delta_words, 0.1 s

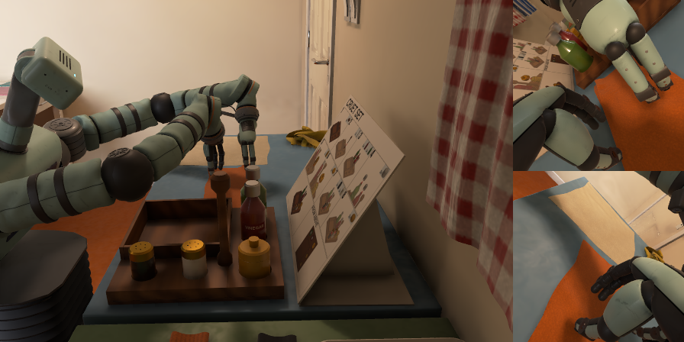R -119 418 1071, 0 100 0, 17 0 99, 35, tips 13 16 104, 18 63 105, 3 63 105. L -36 417 1106, 0 100 0, -18 0 98, 36, tips 13 -15 104, 18 -63 105, 3 -64 105. Base. Camera 482, -1 37 93, 100 2 0

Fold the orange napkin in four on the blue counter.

R left 7 down 8 away 10 ccw 7t500500500i500500500m500500500 L left 2 down 8 near 9 cw 7 open 1t500500500i500500500m500500500 B500500500
